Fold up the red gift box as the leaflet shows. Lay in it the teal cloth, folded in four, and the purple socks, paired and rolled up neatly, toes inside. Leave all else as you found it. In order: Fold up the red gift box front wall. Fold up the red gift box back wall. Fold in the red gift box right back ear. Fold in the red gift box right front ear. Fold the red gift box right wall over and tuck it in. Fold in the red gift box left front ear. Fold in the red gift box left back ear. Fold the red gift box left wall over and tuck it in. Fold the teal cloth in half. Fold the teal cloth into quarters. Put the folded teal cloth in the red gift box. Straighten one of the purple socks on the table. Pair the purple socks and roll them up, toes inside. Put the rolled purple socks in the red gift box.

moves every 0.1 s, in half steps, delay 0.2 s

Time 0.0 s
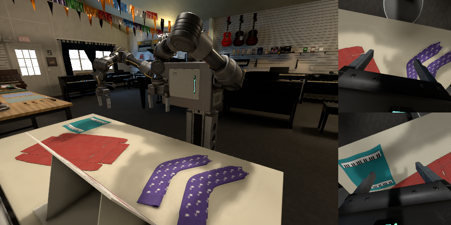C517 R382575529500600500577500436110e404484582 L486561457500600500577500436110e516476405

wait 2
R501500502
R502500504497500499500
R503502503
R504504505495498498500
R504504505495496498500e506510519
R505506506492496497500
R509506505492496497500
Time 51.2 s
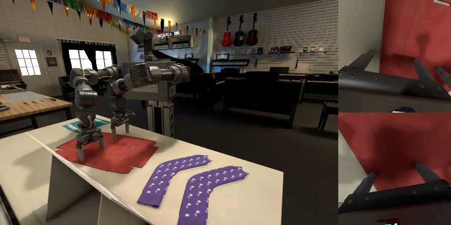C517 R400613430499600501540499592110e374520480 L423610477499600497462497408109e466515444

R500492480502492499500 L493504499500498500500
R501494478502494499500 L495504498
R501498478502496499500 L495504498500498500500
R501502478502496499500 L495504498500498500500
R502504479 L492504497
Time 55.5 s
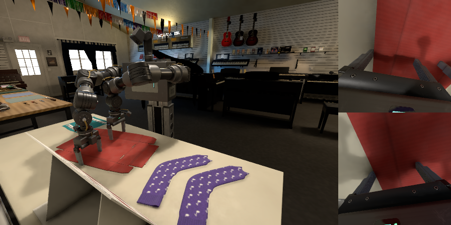C517 R400613424501600503534497594110e383522477 L419606474500600499465499406110e465512445

L491484471
L492486473
L493490475
L493496479
L494500483
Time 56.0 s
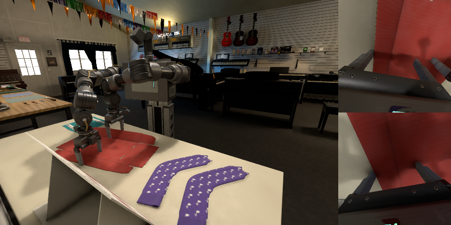C517 R400613424501600502534498594110e383522477 L418602471500600499465499406110e466509444

hold
hold
L495500485488500503500
L494498481483500506500
L494498476479498507500
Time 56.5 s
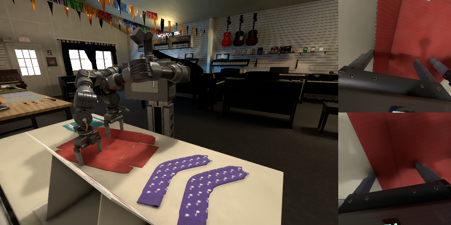C517 R400613424501600502534498594110e382522477 L417601471500600499465498406110e466509444

L492498473479498507500
L491500471477498508500
L490502469477498508500
L490504467477498508500
L489508466479498507500
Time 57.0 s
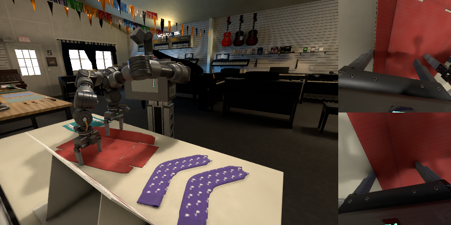C517 R400613424501600502534498594110e382522478 L417599469496599488465488407110e465506446

L490512469
hold
L493518475485498505500
hold
hold
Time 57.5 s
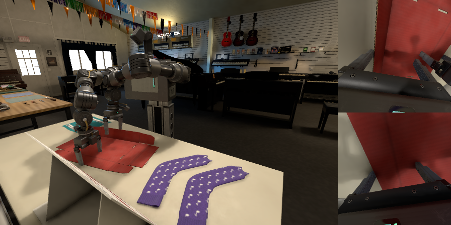C517 R400613424501600502534498594110e382522478 L416597467495599486465485408110e465504446

L495520478
L495516480e487496510
L496508486e485482516
L498504490485498505486e487480515
L499504492
hold
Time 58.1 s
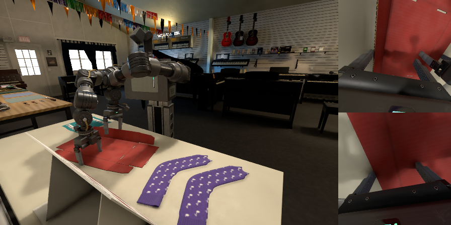C517 R400613424501600502534498594110e383522477 L416597467494599484465483408110e464501448

hold
hold
hold
L497510488493500503485
hold
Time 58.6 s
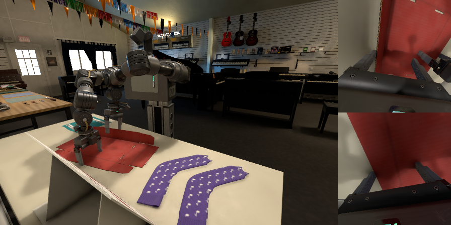C517 R400613424501600502534498594110e382522477 L416596467494598482466481408097e464500448

hold
hold
L498512490494498501487
hold
L499514492
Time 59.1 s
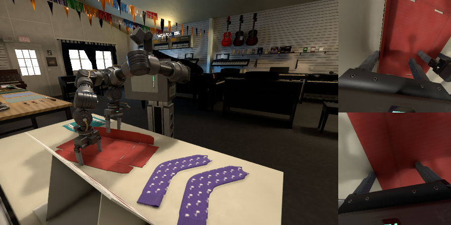C517 R400613424501600502534498594110e382522478 L416596467493598482466481408070e464500448

L499512492495500502500
L498512490493500503500
L495512485
L495512478488500503500
L493514475486500504500
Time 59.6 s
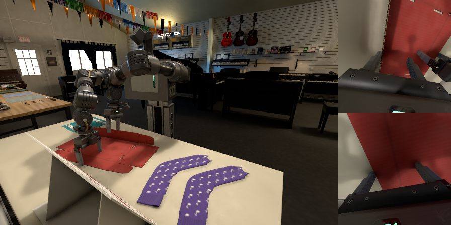C517 R400613424501600502534498594110e382522477 L416596466493598481466480408070e464500448

L493514475485500505500
L494516476486500504500
L495518478486500504500
L494520483486500504500
L496520486486500504500
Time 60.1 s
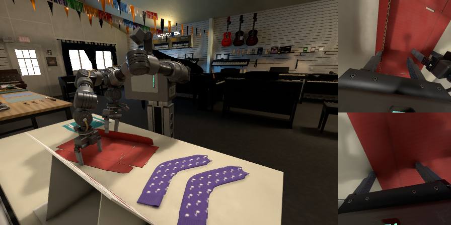C517 R400613424501600502534498594110e382522478 L414596461490596473466471410069e463500449

L498520490490500502500
L499518492494500501500
hold
L500512500498500501500
hold
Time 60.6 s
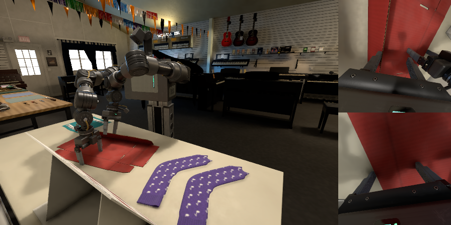C517 R401613425501600502534498594110e382522478 L413597459488594467468465412069e462501450

hold
hold
L502498504500500500500
L505494511504500498500
L508492518505500498500
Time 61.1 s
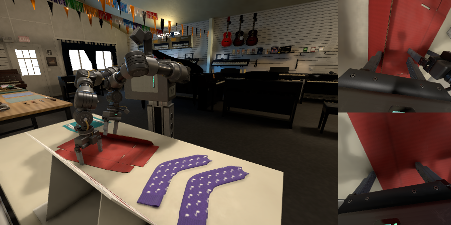C517 R401613425501600502534498594110e382522478 L413598460488594467468465412070e461501450

L511492524507500497500
L512494532509500496500
L514498535511500495500
L513500534514500496500
L511502530514500496500
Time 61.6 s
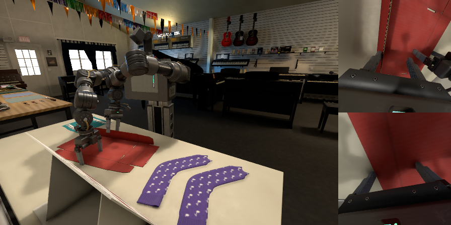C517 R401613425501600502534498594110e382522478 L416596467491596474467473410070e462500450

L508502523511500495500
L507502515507500497500e502496499
L503502507
hold
hold
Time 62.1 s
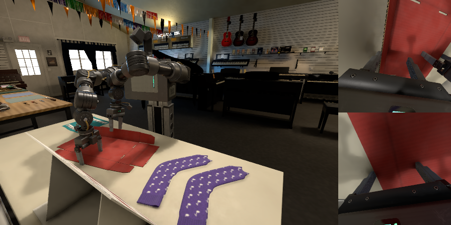C517 R401613425501600502534498594110e382522478 L418597472494598482466481408070e463500449

hold
hold
L503496512489500505500
L507494521478500510500e464474541
L505500522472502511500e449466558
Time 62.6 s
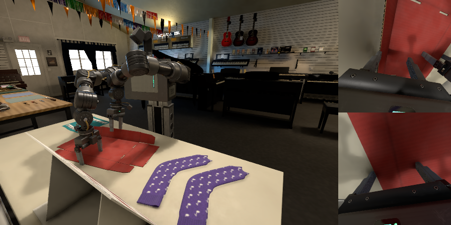C517 R401613425501600502534498594110e382522478 L418596473493598480466479408070e462500450

L503512512473500508500e445484562
L498518496479500507500e460506542
L495518485483500506500e474510525
L495506480
L494496481
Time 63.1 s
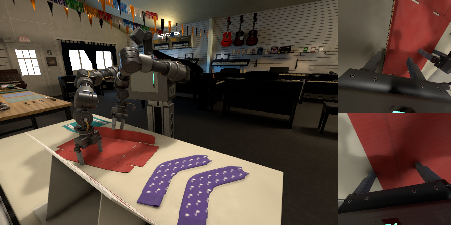C517 R401613425501600502534498594110e382522478 L419599474485591460468458415070e451497461

L491490475
L489492470504500500500
L489494466
L490500467504500498500
L490504467504500498500
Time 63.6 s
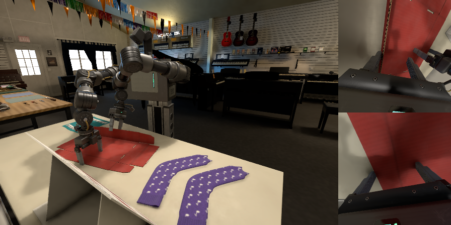C517 R401613425501600502534497594110e382522478 L417597468485591461468458415070e455497458

L488508468504500498500
L488512468504500498500e516522477
L489516470504500498500
L489520472504500500500
L491522475504500500500
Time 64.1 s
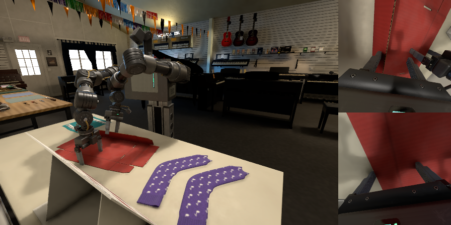C517 R401613425501600502534498594110e382522478 L414599461487593465467463413070e459500452

L493522479504500498500
L494524481502500499500
L494524483500500500500
L495526485
L495526485
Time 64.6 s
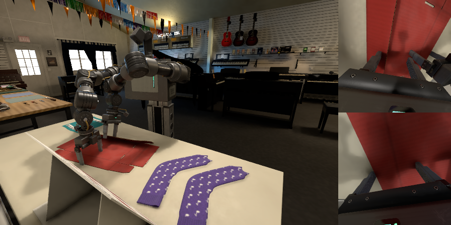C517 R401613425501600502534498594110e382522478 L413603458489595469466467412070e461503450

L495526485
L496526486
L496524486495498502500
hold
hold
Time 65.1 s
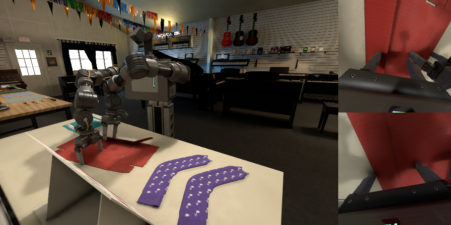C517 R401613425501600502534498594110e382522478 L412604457489595470466468411070e461504449

hold
hold
hold
hold
hold
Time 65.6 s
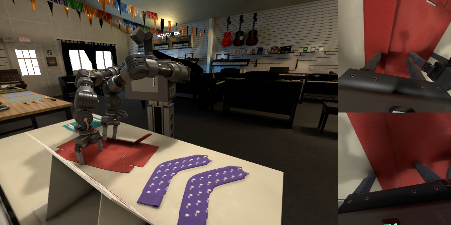C517 R401613425501600502534498594110e382522478 L412604457489595470467468411070e461505449

hold
hold
hold
L499502498
L502490504
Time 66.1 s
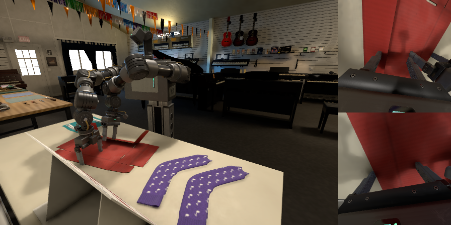C517 R401613425501600502534498594110e382522478 L412605456489595469467467412070e461505449

L505482511495500502500
L508476518495500502500
L510476526495500502500
L511478530495500502500
L513484534494500501500
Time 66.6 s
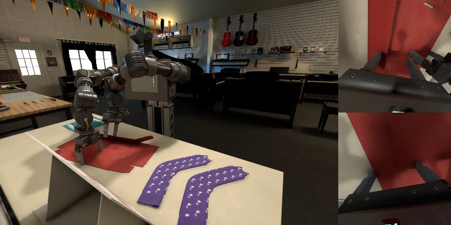C517 R401613425501600502534498594110e382522478 L414600460487593467467464412070e460501451

L515490537494500501500
L513498538495500502500e475492527
L510502533e477494526
L508504523498500501500
L507504515
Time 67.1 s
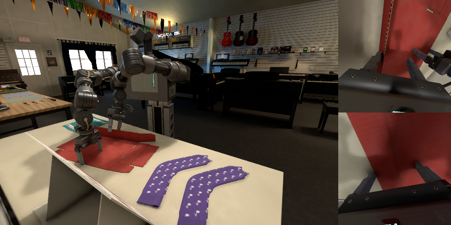C517 R401613425501600502534498594110e382522478 L417598469486592462468460414070e455498456

L503504507
hold
hold
hold
L501500497504500498503
L500502496509500496506
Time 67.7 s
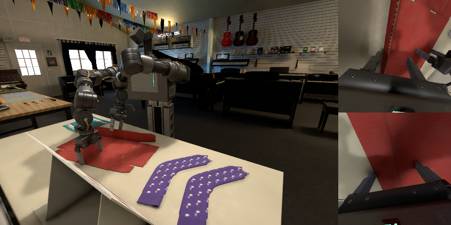C517 R401613425501600502534498594110e382522478 L418598471486591462468460414070e454499458

L499508494515500495500
L499512492521500493503
L501516493523500492500
L503520492523500492500
L503522492521500493500
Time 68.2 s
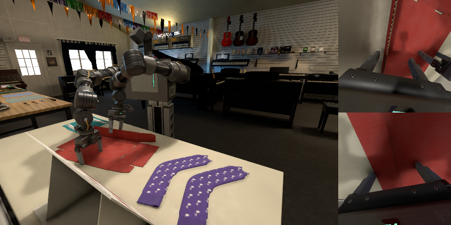C517 R401613425501600502534498594110e382522478 L418600470491596475466473410079e460501451

L506526493519500494500
L505526496515500495500
L505528496513500494500
L502528495511500495500
L502528495512500497500
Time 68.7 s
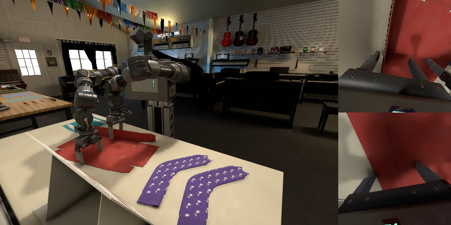C517 R401613425501600502534498594110e382522478 L419607468496599490465489407079e465507446

L502524490508500499500
L501520488505500498500
L499516492
L494510492
R503508507 L494506492
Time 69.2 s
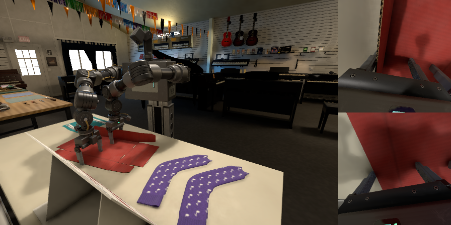C517 R401613425501600502534498594110e382522478 L419612466499600496465496406079e466513444

L495506489
R504506509505500498500 L497506488
L497508488498500501500
R502506510 L496510486
R503506512 L497510484
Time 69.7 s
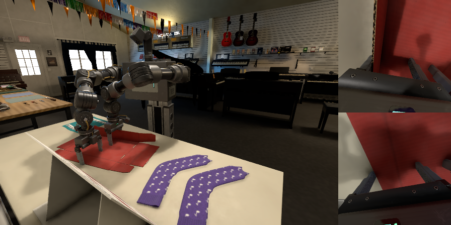C517 R401613425501600503534497594110e382522478 L418613465499600497465497406079e466513444

hold
L497510484
hold
L497510484496498502500
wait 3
R505508511
R505504511
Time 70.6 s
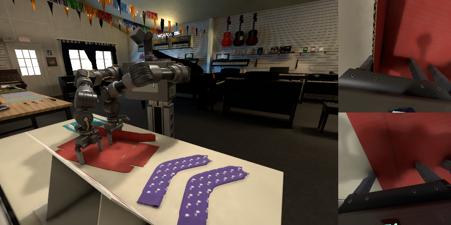C517 R401613425501600502534498594110e381522478 L418613465499600497465497406080e466514444

R505498511
R503494512504500498500
R503492512
R504490514
R506490513
R507488515
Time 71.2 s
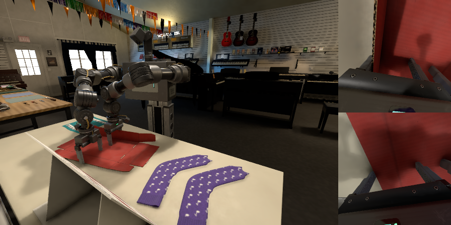C517 R401611425501600501534498594110e380520478 L418613465499600497465497406080e466514444

R507488515
R507486516
R508484518
R507484521
R507486521
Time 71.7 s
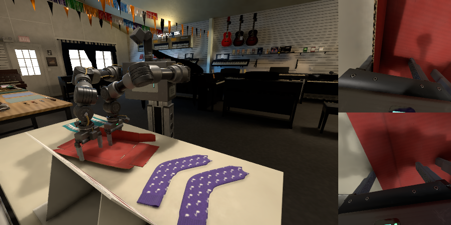C517 R401607426501600501535499594110e378517479 L418613465499600497465497406080e466514444

R508488523e495482504
R508490523510500498500e503480501 Le498500501
R508490523514500496500e508480499
R508490523515500495500e512484497
R508492523517498494500e518490496
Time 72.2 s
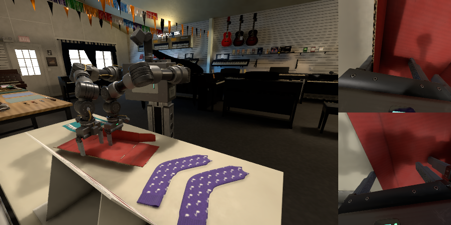C517 R402602429501600503535497594110e377512479 L418613465499600497465497407080e466513444

R509492525521500493500e520490495
R509492525521500493500e526492495
R509496525521500493500e526496495
R506502519
hold
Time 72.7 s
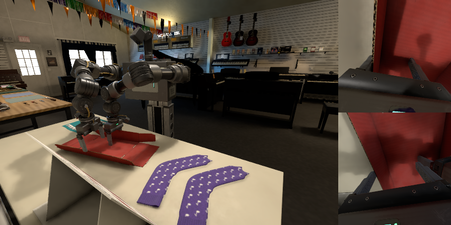C517 R403597433505599513534486593110e380508479 L418613465499600497465497406080e466513444

hold
R503512507
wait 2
R503510507511500495485
R502508505511500495470
R502508505512498497500
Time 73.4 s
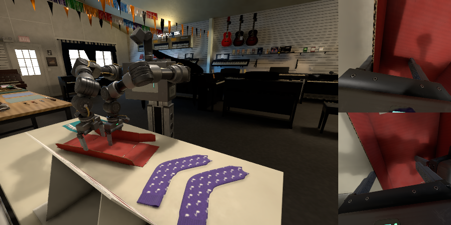C517 R404597433506599515534484593110e381507479 L418613465499600497465497406080e466513444

R502510505512498497460
R503514507512500497473
R502518505509500496472
hold
R502518504509498496500
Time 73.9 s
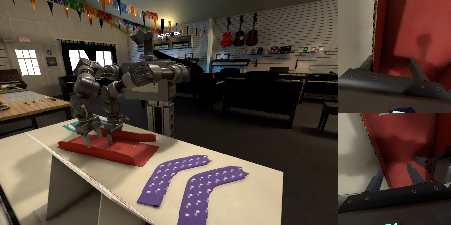C517 R404596433507598519534480592051e385508478 L418613465499600497465497406080e466513444

R504518509512500497500
R507520515514500496500
R506522519515500493500
R506522519515498493500
R504524518514498496500e511512495
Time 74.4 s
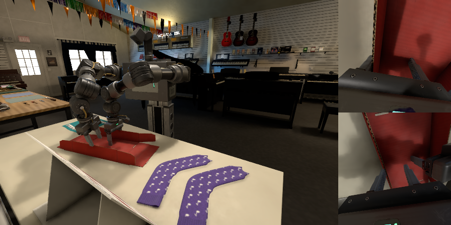C517 R404596436509596525534474590049e388510477 L418613465499600497465497406080e466513444

R499526518514500496500e510510498
R498530516514500496500e511516495
R497530512514500496500
R497528508514500496500
R501520506512500497500
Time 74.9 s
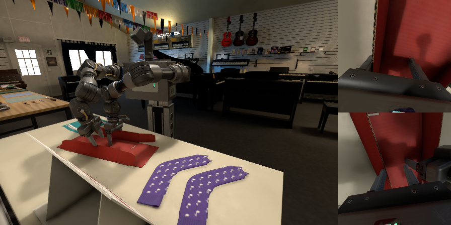C517 R405599440512593533532464588049e390511477 L418613464499600497465497406079e466513444

R502516505509500496500
R502514504507500497500
L498510490
R501512502
hold
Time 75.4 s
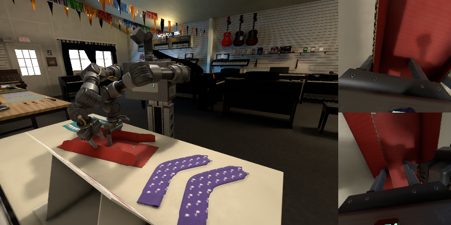C517 R405601441515591539531458585049e395515476 L418613464499600497465497406079e466513444

hold
hold
hold
hold
hold
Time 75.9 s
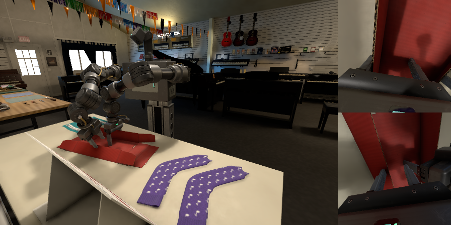C517 R405601441515591539531458585049e395515476 L418613464499600497465497406079e466513444

hold
R497500493496500502500
R493490484491500504500
R484486470481500506500
R477486460472500511500
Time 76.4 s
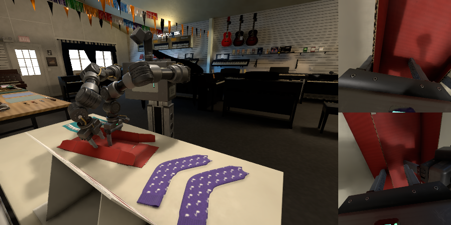C517 R405600440513592536532462587050e393513476 L418613464499600497465497406079e466513444

R468486453466500513500
R461484454468498512494
R454480466473496508500
R449476479478490505489 L499510492
R447480493486480504500 L503502501
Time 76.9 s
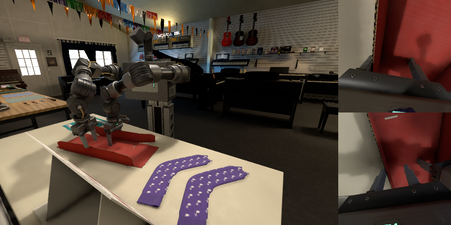C517 R397596430504599512533488594044e379506479 L418613464499600497465497406080e466513444

R452488500494468501495 L507492510498500501500
R459494506496462500500 L513472518502500499500
R465492509496462500496 L515448519504500498504
R466492513496464500500 L515436513
R468496512496464500495 L510436502502500499509
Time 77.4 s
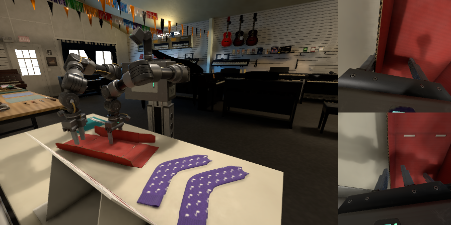C517 R385592430501600504508496600029e369500484 L420608467499600498465498406079e468509443

R467498509496462500500 L512442488
R468498508498462501495 L516450477504500498508
R467498509498462501500e472498515 L520468458
R467500509496464500496e465504516 L519484445502500499507e535482484
R461502507497464499500e467504515 L517494435e531488486
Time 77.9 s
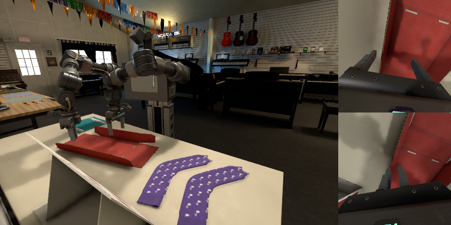C517 R377591433500600501475499597019e362497487 L423594463500600500465500406096e475500441

R459502506500462500496e476506511 L512498435500500500505
R458504504500462500500e478510510 L509512441
R460504503500464500500e478510510 L506526445
R457504502500464500500e482508508 L503544459
R455506503500462500496e484508507 L502556475
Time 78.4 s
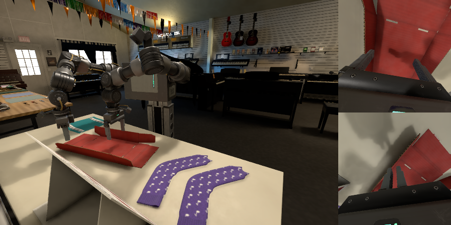C517 R367592434500600500445500583011e355499491 L426596447500600501465500406108e481500437

R452508502500462500500e484512507 L500560489
R456508500500462500495e484514507 L500554496
R458508499500466500500e490514502 L500542500
R462508499498470501500e490514502 L501532502
R471508498498476501500e492514501 L500516500
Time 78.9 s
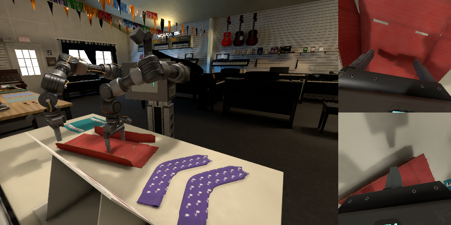C517 R355594434500600501421500561000e351501492 L427609444500600501465500406108e480509436

R478506499500482500500e496514500
hold
hold
hold
hold
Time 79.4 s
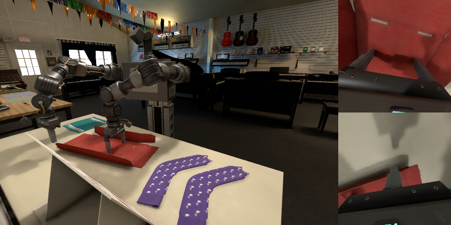C517 R351595434500600500414500550000e350504492 L426611444500600500465500406108e479511436

R500500500
R498502501500496500500 L500504500
R498506501498488501500 L499508503499500498500
R498514501498484501500 L499510503
R496522502500482500500e496518500 L498510501
R495526502500482500500e497526497 L502510499
R495528502500486500500 L502512499
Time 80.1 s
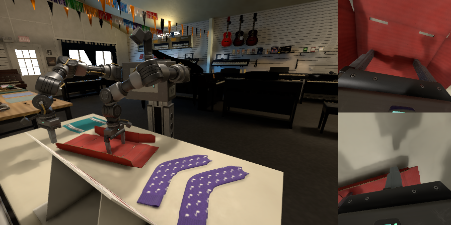C517 R350597434500600500410500543000e349505492 L426613444501600500465500406108e478512437

R495528504501492502500 L502516499
R497526503501496502500 L502520499
R499522503500498500500 L502522499
R498518501
R498512505
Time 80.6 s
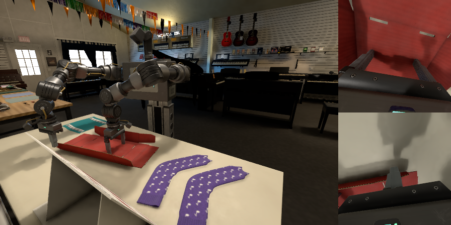C517 R350603435499600500406499535000e349510492 L426613444500600500465500406108e478512437

R501506517
R506502528
R509500533
R512502536
R516504539
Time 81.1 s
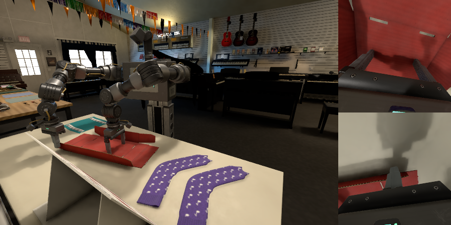C517 R350605440500600499406500535000e343509496 L426613444500600500465500406108e478512437

R523504536
R529502531
R534502526
R539502522
R542502514
